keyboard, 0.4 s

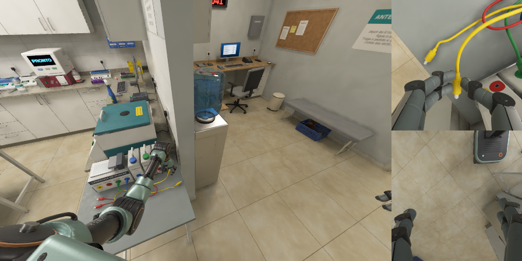R 559 353 118, 0 100 0, -97 0 26, 126, tips 0 -75 146, 12 74 147, -12 74 147. L -174 745 473, 1 100 3, -97 0 24, 6, tips 0 13 143, 12 -9 145, -12 -11 145. Base. Head 15 40. Camera 1655, 0 64 77, 100 0 0

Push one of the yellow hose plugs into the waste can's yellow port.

L> a17 f9 s1 i1 q29 x6
